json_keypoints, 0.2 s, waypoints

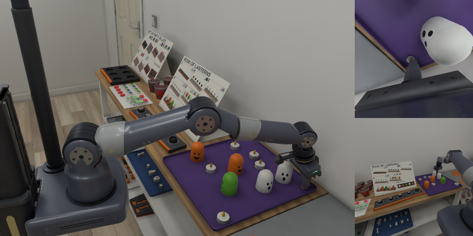R 798 -137 26, 31 -1 -95, 2 100 0, 0. Base. Camera 108 -792 738, 26 84 -48, 96 -28 2
{"arm": {"points": [761.1, -135.9, 140.3, 798.1, -146.9, 26.2, 798.6, -126.9, 26.2]}, "base": [0.0, 0.0, 0.000]}

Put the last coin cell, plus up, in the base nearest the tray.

{"arm": {"points": [762.9, -130.9, 138.3, 799.7, -141.7, 24.2, 800.2, -121.7, 24.2]}, "base": [0.1, -0.1, 0.000]}
